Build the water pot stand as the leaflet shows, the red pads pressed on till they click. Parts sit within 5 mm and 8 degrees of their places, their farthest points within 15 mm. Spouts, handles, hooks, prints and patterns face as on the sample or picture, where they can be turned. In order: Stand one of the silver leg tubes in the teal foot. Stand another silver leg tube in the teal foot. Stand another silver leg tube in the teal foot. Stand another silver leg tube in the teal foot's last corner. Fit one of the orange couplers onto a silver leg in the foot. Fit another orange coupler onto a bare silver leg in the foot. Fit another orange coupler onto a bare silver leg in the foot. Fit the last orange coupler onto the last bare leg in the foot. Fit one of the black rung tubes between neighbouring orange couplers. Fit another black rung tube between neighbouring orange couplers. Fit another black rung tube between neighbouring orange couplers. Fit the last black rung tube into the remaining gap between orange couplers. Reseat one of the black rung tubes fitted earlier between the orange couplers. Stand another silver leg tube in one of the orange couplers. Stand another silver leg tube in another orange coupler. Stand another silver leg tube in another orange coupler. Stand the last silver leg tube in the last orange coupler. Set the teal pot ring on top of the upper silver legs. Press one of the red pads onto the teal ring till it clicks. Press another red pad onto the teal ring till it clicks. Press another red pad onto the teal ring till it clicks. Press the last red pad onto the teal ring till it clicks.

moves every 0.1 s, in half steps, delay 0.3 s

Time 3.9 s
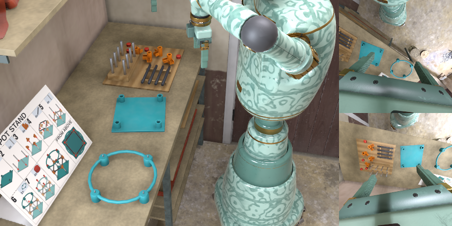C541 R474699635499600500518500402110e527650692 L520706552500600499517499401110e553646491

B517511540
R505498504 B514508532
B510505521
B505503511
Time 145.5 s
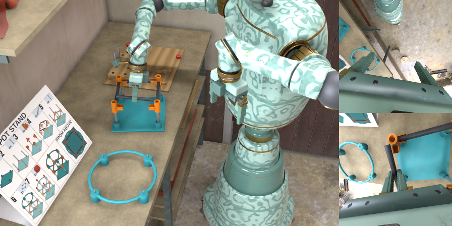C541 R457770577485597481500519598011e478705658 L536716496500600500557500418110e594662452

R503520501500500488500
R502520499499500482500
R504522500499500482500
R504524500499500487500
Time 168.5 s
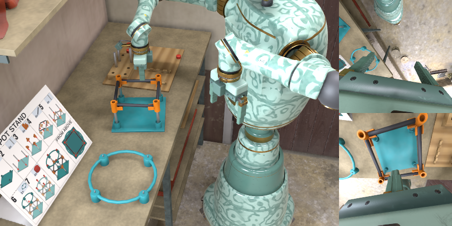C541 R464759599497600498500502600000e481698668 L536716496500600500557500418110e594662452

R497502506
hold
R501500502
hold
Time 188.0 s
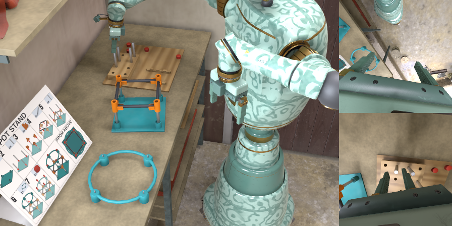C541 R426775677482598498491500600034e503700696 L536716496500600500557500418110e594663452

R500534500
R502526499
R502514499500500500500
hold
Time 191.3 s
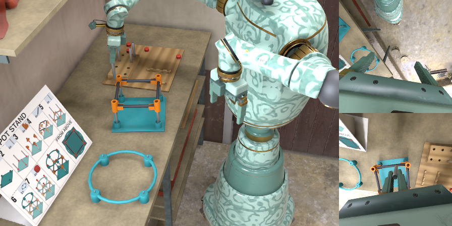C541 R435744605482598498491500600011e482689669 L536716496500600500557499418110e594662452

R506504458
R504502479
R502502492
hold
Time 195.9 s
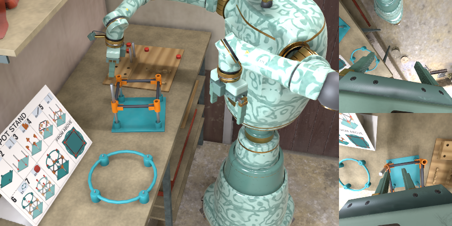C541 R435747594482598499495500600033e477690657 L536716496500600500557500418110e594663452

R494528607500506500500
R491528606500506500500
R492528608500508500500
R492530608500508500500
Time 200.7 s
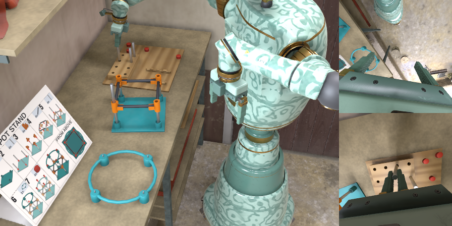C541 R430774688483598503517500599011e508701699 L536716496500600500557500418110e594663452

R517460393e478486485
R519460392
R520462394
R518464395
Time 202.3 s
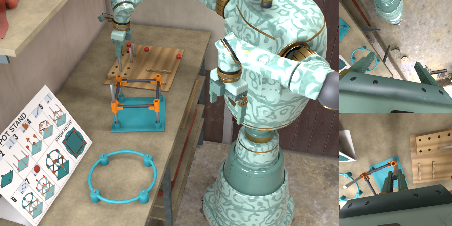C541 R440747623483598503517500599011e490693682 L536716496500600500557499418110e594663452

hold
R501500502
hold
R501500502
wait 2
R494506494502500499500
R490512490
R489518488e488498484
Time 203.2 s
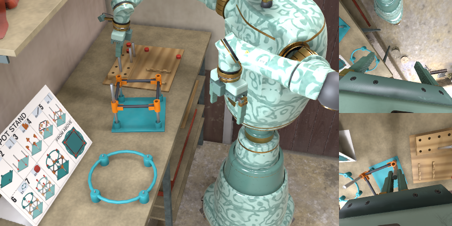C541 R440747624483598503517500599011e490694682 L536716496500600500557500418110e594663452

R490520490
R494516494
R499512498
R500512500
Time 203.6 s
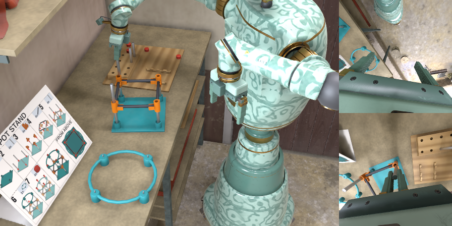C541 R438750622483599504517499599011e488694680 L536716496500600500557500418110e594663452

R500516500
R500522500
R501526502
R501530502
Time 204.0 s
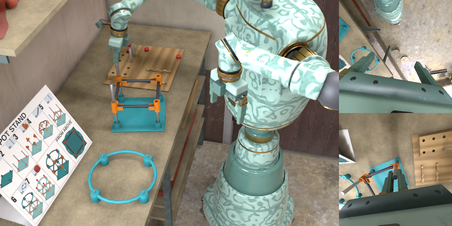C541 R437753621483598503517500599011e487694679 L536716496500600500557500418110e594663452

R501534502
R501532502
R499530503
hold
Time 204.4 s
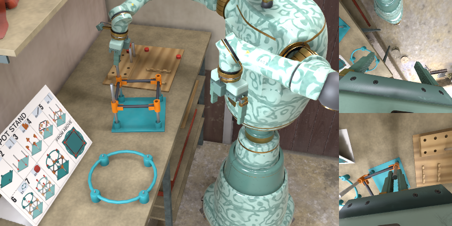C541 R437756621482598503517500599011e487696679 L537716496500600500557500418110e594663452

R499522503
hold
R502518503
R502518503
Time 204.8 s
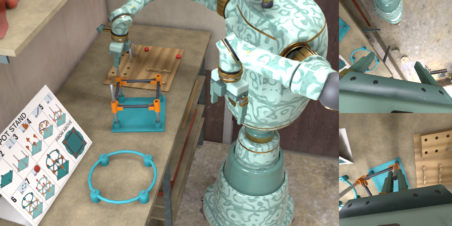C541 R437758621482598503516500599012e487697679 L537716496500600500557500418110e594663452

R502516503
R502508503
R502500503
R501498502
R503498501502502499522
hold
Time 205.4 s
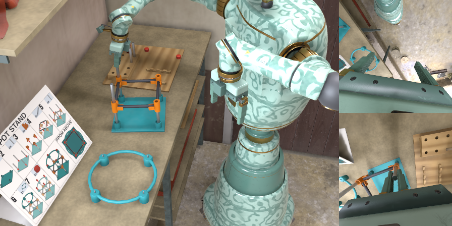C541 R437758621482598503516500599011e487697679 L537716496500600500557500418110e594663452

hold
hold
R500496500
R500484500
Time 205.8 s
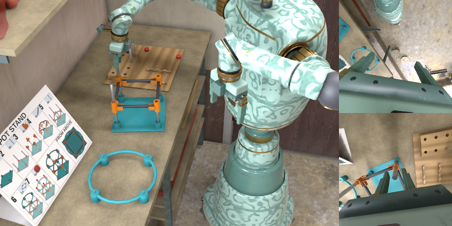C541 R437758621483598504517499598033e487697679 L536716496500600500557500418110e594663452

R500468500
R501454502
R503444505499500498500
R505440525498500497500
R506444552500500496500
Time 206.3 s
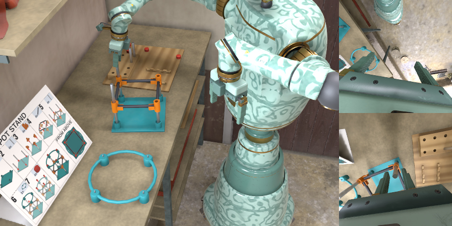C541 R437755621483598504517499598033e487695679 L536716496500600500557500418110e594663452

R510464582499500494500
R512492597499500494500
R513520603500500491500
R513536599501500493500
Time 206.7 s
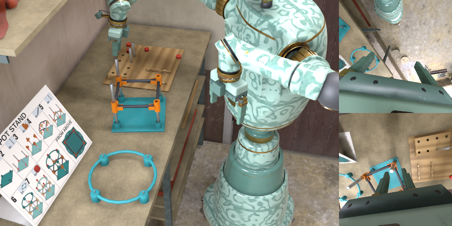C541 R437743626484599503517499598033e490691683 L536716496500600500557500418110e594663452

R511548595499500494500
R510554591499500494500
R510558586499500494500
R509562585499500494500
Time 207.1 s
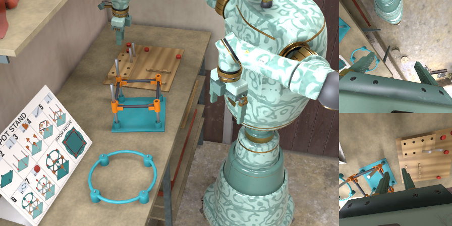C541 R440745647490599502517499599033e500693694 L536716496500600500557500418110e594663452

R509566585501500493500
R509566585501500493500
R510562577499500494500
R509556568
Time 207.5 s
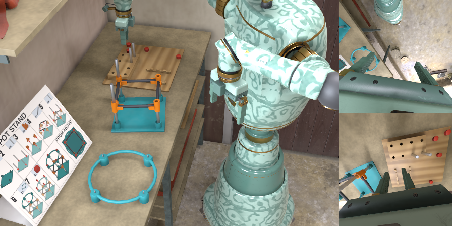C541 R442757665494600501517500599033e509697700 L536716496500600500557500418110e594663452

R507542549501500497500
R504528528
R500516512
R500508504500500500500
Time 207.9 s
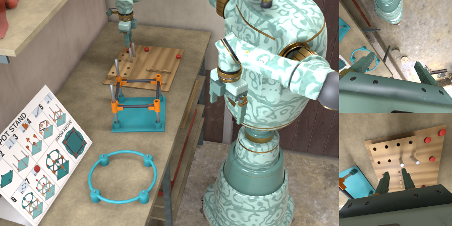C541 R444771681499600500517500599033e512699703 L536716496500600500557500418110e594663452

hold
hold
hold
hold
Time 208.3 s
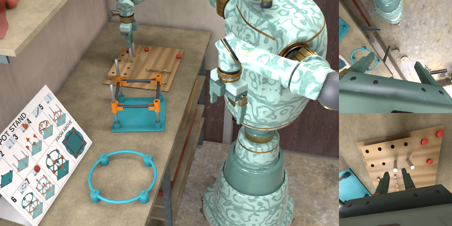C541 R445775686500600501517499599033e512700703 L536716496500600500557500418110e594663452

hold
hold
R500498500
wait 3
R502512499
R501526497
R499536498
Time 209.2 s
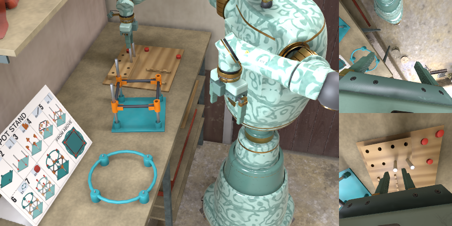C541 R445775686500600501517499599033e512700703 L536716496500600500557500418110e594663452

R500538500497500499500
R500536500
R502530499
R500516500
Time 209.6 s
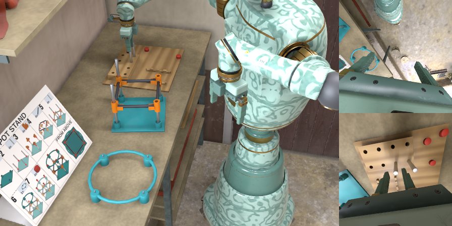C541 R445780685500600501517499599033e511700702 L536716496500600500557500418110e594663452

hold
hold
R503498501501500502466
hold
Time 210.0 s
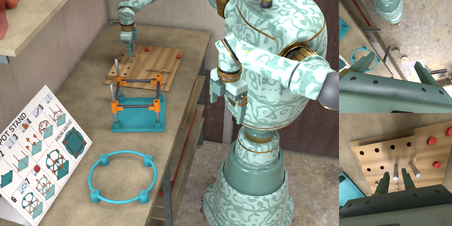C541 R444786685501600500517500599033e509702701 L536716496500600500557500418110e594663452

R500500500
hold
R500496500
R500482500
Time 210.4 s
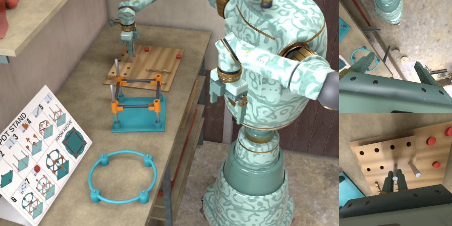C541 R445785685500600500517500599011e510702701 L536716496500600500557500418110e594663452

R500466500
R502450499
R503442494
R510436473
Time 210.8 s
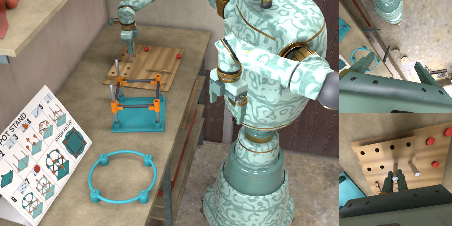C541 R444783685500600500517500599011e510701701 L536716496500600500557499418110e594663452

R520436450499500498500
R529444426
R535454408
R538460400
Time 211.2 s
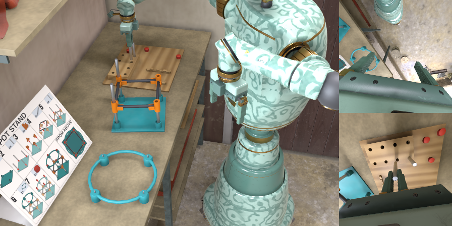C541 R446771682499600500517500599011e513699703 L536716496500600500557499418110e594663452

R539462399
R538462398e473490485
R538462398e466486480
R538460398e460484474
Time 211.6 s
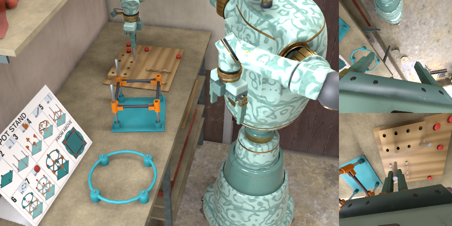C541 R452762663500600500517500599011e513698703 L536716496500600500557499418110e594663452

R539462399
R540462397
R540466397
R540472397
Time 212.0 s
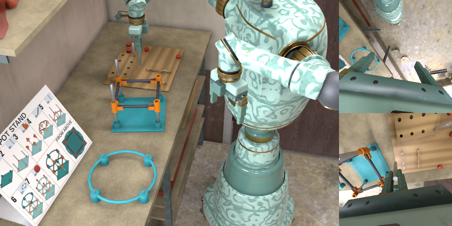C541 R460754642500600500517500599011e507696699 L536716496500600500557499418110e594663452

R539478395
R539484395
R541488394500500500500
R541494394e445490412
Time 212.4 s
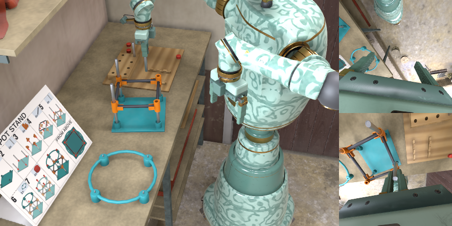C541 R468747620500600500517500599011e496693690 L536716496500600500557499418110e594663452

R541500394
R538506400
R534510409
R524508433
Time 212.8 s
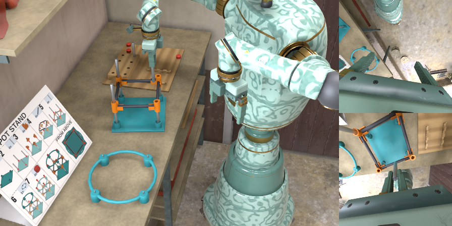C541 R476745598500600500517500599011e484691673 L536716496500600499557499418110e594663452

R515506457
R507504480
R504502491
hold
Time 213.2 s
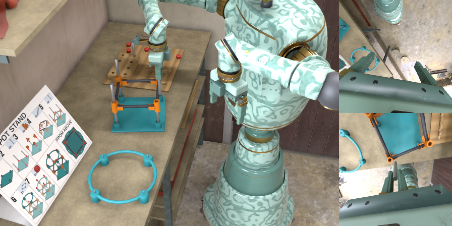C541 R482747581500600500517500599011e477692655 L536716496500600500557499418110e594663452

hold
hold
hold
hold
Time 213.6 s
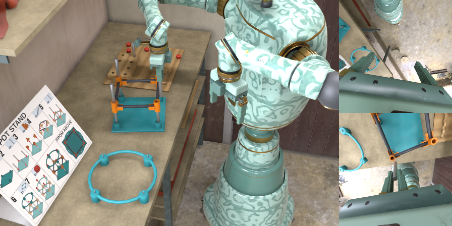C541 R483747579500600500517500599011e476693652 L536716496500600500557500418110e594663452

R501500502
hold
R501500502
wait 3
R493504495
R483510491501500502500
R481516490
R482518492
R490516494
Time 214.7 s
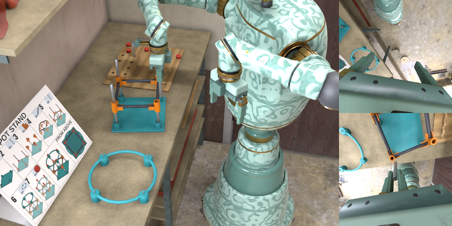C541 R483748579500600500517500599011e476693652 L536716496500600500557500418110e594663452

R496514498
R500514500
R501514502
R503520501
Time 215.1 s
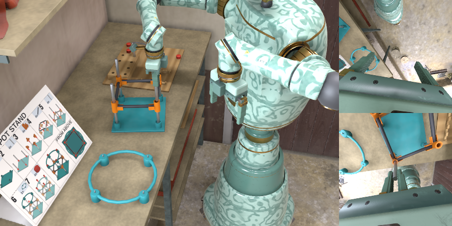C541 R479751578499600500517500599011e475694650 L536716496500600500557500418110e594663452

R503528501
R501530502502498499500
R501534502
R501534502
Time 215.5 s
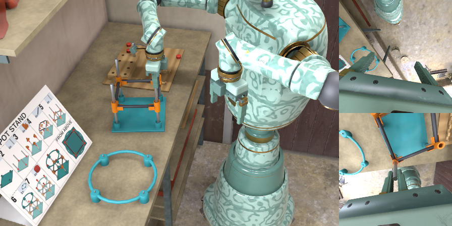C541 R479754577498600500517500599011e475696650 L537716496500600500557500418110e594663452

R501532502
hold
hold
hold
